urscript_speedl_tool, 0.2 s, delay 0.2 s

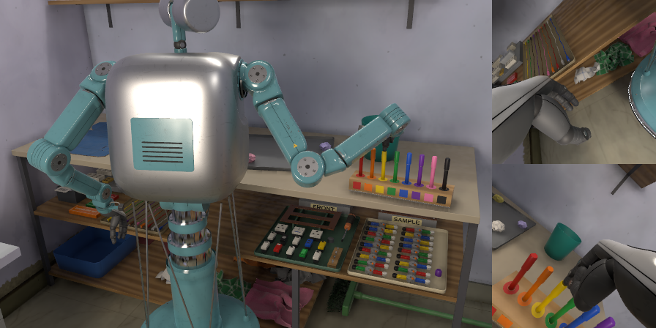R 435 535 1402, 5 94 35, 38 -34 86, 0, tips 21 44 80, 19 41 122, 6 44 75. L -516 892 1494, -5 97 -25, -19 -26 -95, 46, tips 15 -16 124, 21 -77 125, 4 -77 125. Base. Camera 1456, -1 38 93, 100 4 0

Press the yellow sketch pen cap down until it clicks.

speedl(in_tool([-0.074, 0.002, -0.037, 0.00, 0.00, 0.00]), a=5) # right
rq_move(255) # right
set_thumb([0.000, 0.000, 0.000]) # right
set_index([-0.008, 0.052, 0.023]) # right
set_middle([0.000, 0.000, 0.000]) # right
speedl(in_tool([0.000, 0.000, 0.000, 0.00, 0.00, 0.00]), a=5) # left
rq_move(132) # left
set_thumb([0.000, 0.000, 0.000]) # left
set_index([0.000, 0.000, 0.000]) # left
set_middle([0.000, 0.000, 0.000]) # left
set_base([0.000, 0.000, 0.00])
